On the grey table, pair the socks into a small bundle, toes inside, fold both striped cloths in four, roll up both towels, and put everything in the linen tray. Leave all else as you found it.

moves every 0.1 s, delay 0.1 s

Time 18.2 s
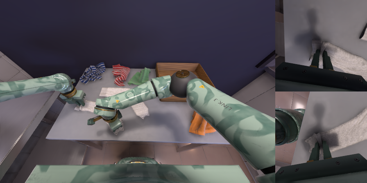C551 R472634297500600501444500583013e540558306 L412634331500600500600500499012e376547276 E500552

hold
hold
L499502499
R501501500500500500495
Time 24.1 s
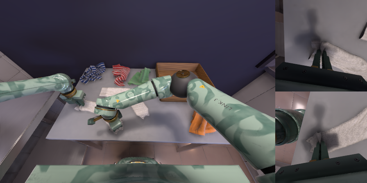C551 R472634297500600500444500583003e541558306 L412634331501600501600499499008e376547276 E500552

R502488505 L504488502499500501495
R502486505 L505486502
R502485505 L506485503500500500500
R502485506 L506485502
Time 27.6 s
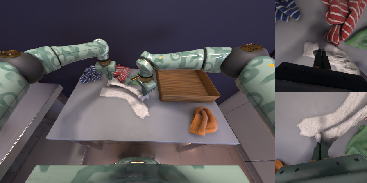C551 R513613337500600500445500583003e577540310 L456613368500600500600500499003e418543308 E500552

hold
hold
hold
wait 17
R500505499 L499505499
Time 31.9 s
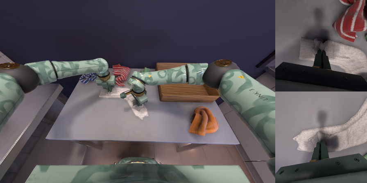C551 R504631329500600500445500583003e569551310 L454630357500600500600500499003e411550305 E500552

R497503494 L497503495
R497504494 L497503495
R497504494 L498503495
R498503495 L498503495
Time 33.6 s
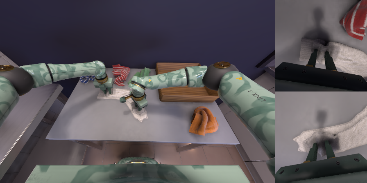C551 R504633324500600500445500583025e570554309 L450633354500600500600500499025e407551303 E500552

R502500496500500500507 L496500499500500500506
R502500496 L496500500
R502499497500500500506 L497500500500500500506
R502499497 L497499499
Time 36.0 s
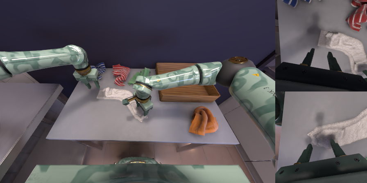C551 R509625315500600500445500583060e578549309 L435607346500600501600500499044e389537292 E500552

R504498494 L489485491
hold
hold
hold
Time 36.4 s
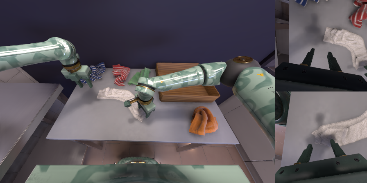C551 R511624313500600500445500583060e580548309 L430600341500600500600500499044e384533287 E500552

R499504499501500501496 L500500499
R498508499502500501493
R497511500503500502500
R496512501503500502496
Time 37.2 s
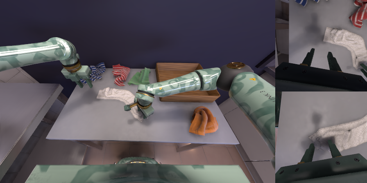C551 R509631313497600505445494583046e579553308 L430600341500600500600500499044e384533287 E500552

R498505500502500501500
hold
hold
hold
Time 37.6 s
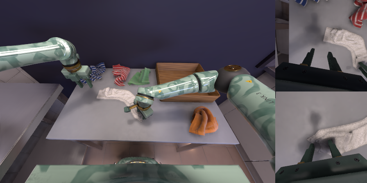C551 R508634314495600507445491583046e579555308 L430600341500600500600500499044e384533287 E500552

R500501500500500500493
hold
hold
hold
R500501501500500500494
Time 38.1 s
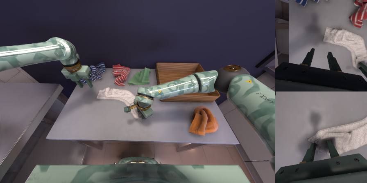C551 R508634314495600507445492583039e579555308 L430600341500600500600500499044e384533287 E500552

R499501501
R499501501500500500493
R499501501
R499501501500500500492
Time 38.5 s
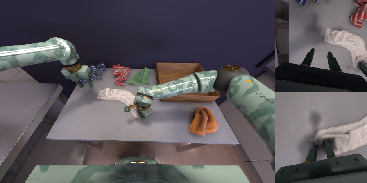C551 R508634314495600507445492583026e579555308 L430600341500600500600500499044e384533287 E500552

R499501502
R499501501500500500494
R499501501
hold
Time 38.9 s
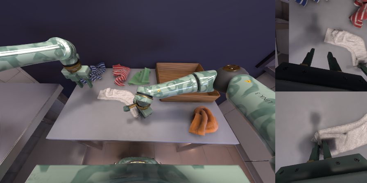C551 R507634315495600507445491583012e578555308 L430600341500600500600500499044e384533287 E500552

R500501500500500500496
R500502501
R500502501500500500495
hold
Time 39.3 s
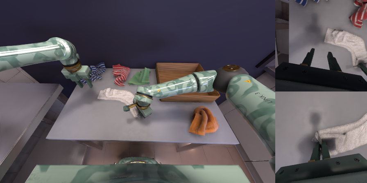C551 R507634315495600507445491583007e578555308 L430600341500600500600500499044e384533287 E500552

R500502500
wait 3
R499498502499500499500
R497493505498500498500
R495489507497500498500
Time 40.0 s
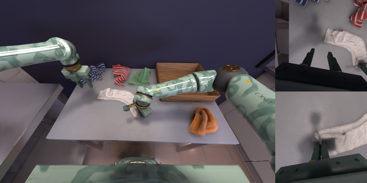C551 R507634316495600507445492583004e578555308 L430600341500600500600500499044e384533287 E500552

R495486507
R495485507498500498500 L500499499
R495485508498500498500
R495487507497499498500
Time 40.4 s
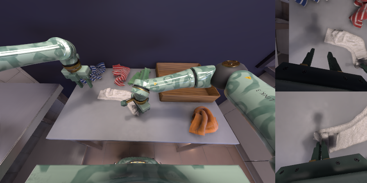C551 R505628319498600503445496583004e574551309 L430600341500600500600500499044e384533287 E500552

R496490506
R498494503499500499500
hold
R500499499
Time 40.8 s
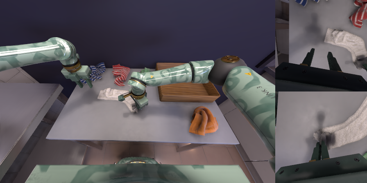C551 R503624321500600501444500583004e572548310 L430600341500600500600500499044e384533287 E500552

hold
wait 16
R497497504
R494493508
R491491511
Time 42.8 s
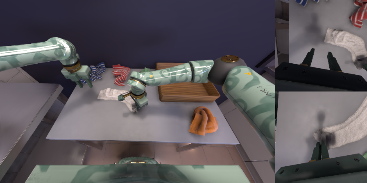C551 R503624322500600500445500583004e571548310 L430600341500600500600500499044e384533287 E500552

R490491512
R490492513
R491494513500500500500
R491498512498500499500
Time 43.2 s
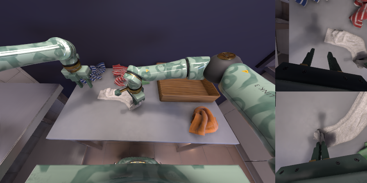C551 R499620327500600500445500583004e567546311 L430600341500600500600500499044e384533287 E500552

R491502511497500498500
R491506511497500498500
R491508512497500498500
R492509512496500497500
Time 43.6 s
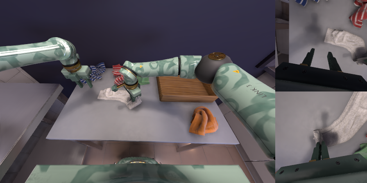C551 R495621332502600496445504583004e560547311 L430600341500600500600500499044e384533287 E500552

R492509512496500497500
R492510511496500497500
R493510510497500497500
R494509509497500497500
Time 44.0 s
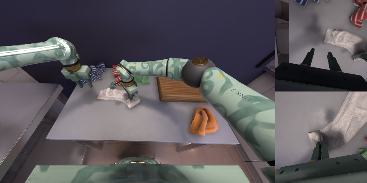C551 R492625337507599490445512583004e549550309 L430600341500600500600500499044e384533287 E500552

R494506507497500498500
R496503504
hold
R501500499
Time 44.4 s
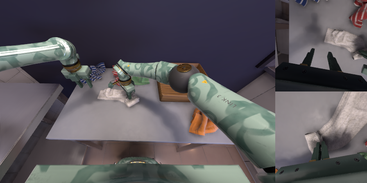C551 R489628340509599486446517582004e539552306 L430600341500600500600500499044e384533287 E500552

hold
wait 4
R500499499
hold
hold
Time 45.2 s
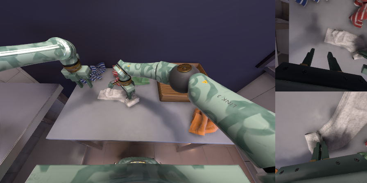C551 R489628340509599486446517582004e540552306 L430600341500600500600500499044e384533287 E500552

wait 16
R500501500
R499503501
R499505501
R499504502500500500510
R498502502501500501505
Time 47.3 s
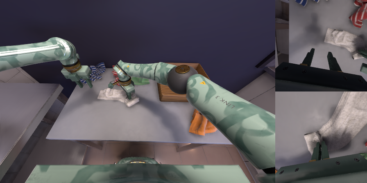C551 R489630340509599486446517582004e538553306 L430600341500600500600500499044e384533287 E500552

R498500503502500502503
R498499503503500502500
R498499504504500502515
R498499503504500502500
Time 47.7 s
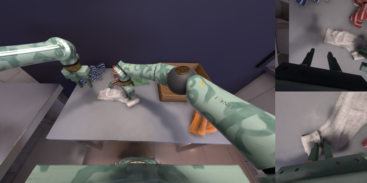C551 R488630342507599488445514583017e539554306 L430600341500600500600500499044e384533287 E500552

R498498502503499502500
R499494501503500502500
R500488500503500502500
R501482498503500503500
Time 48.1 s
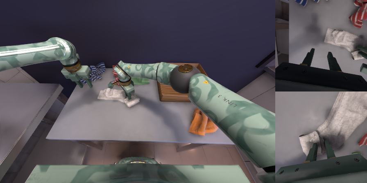C551 R487629343505600493445508583025e541553307 L430600341500600500600500499044e384533287 E500552

R502479498504500503500
R502481497503500502500
R502485497503500502512
R504492493504500503500
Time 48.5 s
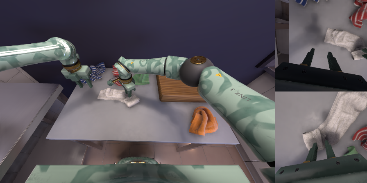C551 R488621342501600499445502583025e548547309 L430600341500600500600500499044e384533287 E500552

R507497489505500503512
R511500483504500503500
R513500480504500504511e530503502
R513500480505500504500
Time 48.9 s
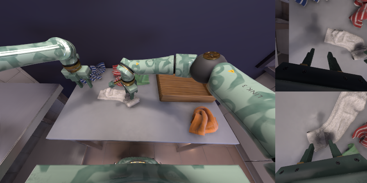C551 R490619338497600505445494583049e558545311 L430600341500600500600500499044e384533287 E500552

R511500483505500503500
R506499490
R502500496500500501500
hold
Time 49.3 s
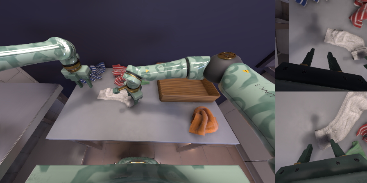C551 R495619332493599512445486582060e567546311 L430600341500600500600500499044e384533287 E500552

R500500499500500500500
hold
hold
R509495496499496499500 L505500498501504501500
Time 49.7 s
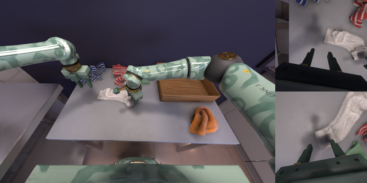C551 R495619331492599512445486583060e568546311 L430600341500600500600500499044e384533286 E500552

R518491492498492498500 L510501497502509502500
R525488488497490497500 L513501495502511502500
R527487486497490497500 L514501494502510502500
R528485485497491497500 L515501494502510502500
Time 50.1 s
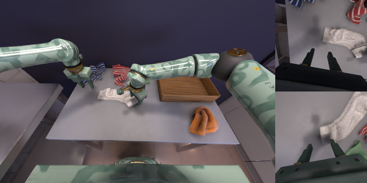C551 R501616328494599509437489577060e573543310 L433601340498600502599502489044e385533287 E500552

R530484485497491497500 L517501494502510502500
R532484485497490497500 L518502495502511502500e507497507
R532485485496490497500 L519502494502511502500
R532486486496490497500 L520502494502510502500
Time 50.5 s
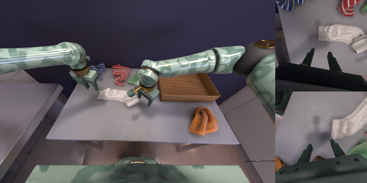C551 R513610322497600504427494568060e584536308 L440601338496600506596506474044e387533290 E500552

R531486487497491497500 L521503495502510502500
R532486488498491498500 L524505496502511502500
R533487488499492499500 L529506496502511503503
R535487488499492499500 L535508495502512504500
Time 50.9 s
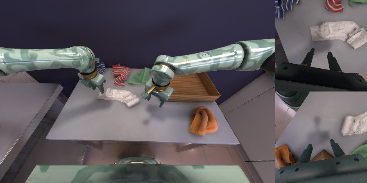C551 R527604317500600500418499557060e596530303 L449603336494599509591510459044e392533294 E500552

R537487489500492500500 L540511495502512504500
R538487489500492500500 L542513496502511504500
R538487489500493500500 L544514496502511504500
R536488490499493499500 L544516496502512504500
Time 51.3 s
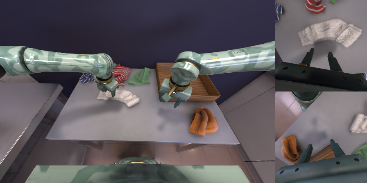C551 R542599312499600501412499547060e610526294 L465608334489598514582516445047e405535303 E500552

R534489491499492499500 L543517496502512503500
R529490492500492500500 L539517496502512503503
R524491494500492500500 L534517497502512503500
R518494495500492499500 L527517498502511504500
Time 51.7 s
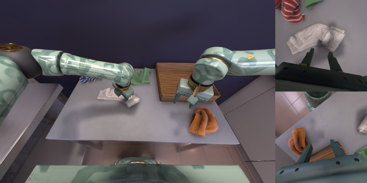C551 R556594308499600501407499536060e622524281 L483615332486597518570522432050e423539310 E500552

R511496497500493499500 L520517499502511503500
R505498499 L513517500502508502500
R501499499499499500500 L508517501502504501500
R500500499 L506517502502502501500
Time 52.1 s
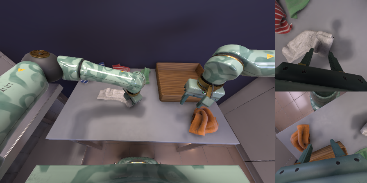C551 R562592307500600501404500528060e626523276 L493622332485596523558528423050e433545311 E500552

L505517503501501501500
L504516504501501501500
L503513503501502501500
L501507501
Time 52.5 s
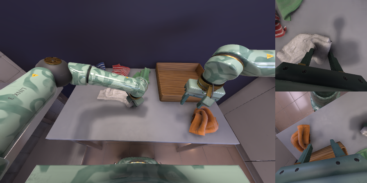C551 R562592307500600500404500527060e626523276 L495630333483595525556530423050e437550311 E500552

L500502500
hold
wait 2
L499501500502500501493
L499501501503500502486
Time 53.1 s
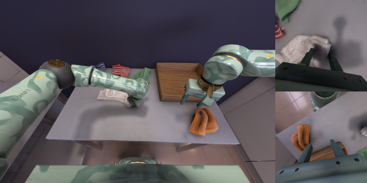C551 R562592307500600500404500528060e626523276 L495631334483595525555531422050e438552311 E500552

L498501502503499502500
L499500503503500502492
L498500503503500502500
L498500502503500502493
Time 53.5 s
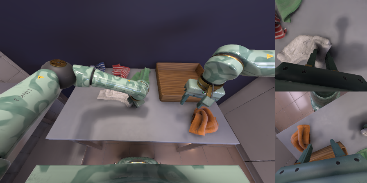C551 R562592307500600500404500528060e626523276 L495632335481594529554535424028e440551311 E500552

L498500502503500502500
L498501502503500502492
L498501503503500502500
L498501502503500501494
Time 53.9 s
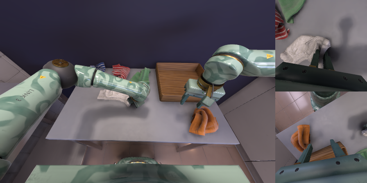C551 R562592307500600500404500528060e626523276 L494632336478592533553540425014e441551311 E500552

L498500502503500501500
L498501502502500502495
L499501501502500502495
L499501501502500502500
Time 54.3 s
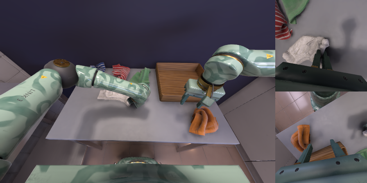C551 R562592307500600500404500528060e626523276 L493632337476590537552544427008e442551311 E500552

hold
hold
hold
L499498501497499498500
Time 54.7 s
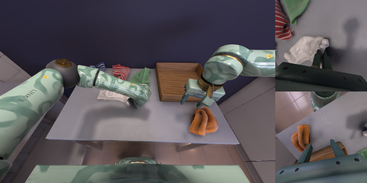C551 R562592307500600500404500528060e626523276 L493632337474588539551547428008e443551311 E500552

L497495503494497495500
L496492505493496494500
L496489505493496494500
L496487505493497494500
